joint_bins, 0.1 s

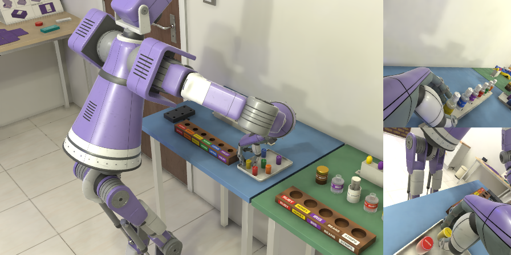R joints 78 73 -90 101 116 -64 -103, 316 -288 848, 0 0 -100, -42 91 0, 15, tips 15 32 124, 24 61 125, 6 61 125, -10 40 66. L joints 61 40 -64 72 132 -40 -20, 505 71 869, -32 -79 -53, -92 38 -1, 34, tips 14 -23 125, 24 -72 125, 7 -71 125, -10 -41 66. Torso joints 478. Base. Camera -742 -1316 1868, 53 68 -51, 78 -63 -3

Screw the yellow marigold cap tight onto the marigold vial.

128 128 128 128 128 128 128 2 128 130 128 128 126 128 128 127 127 128 128 128 128 128 128 128 128 128 128 90 128 128 128 128 128 128 128 128 128 128 128 128 128 128 128 128
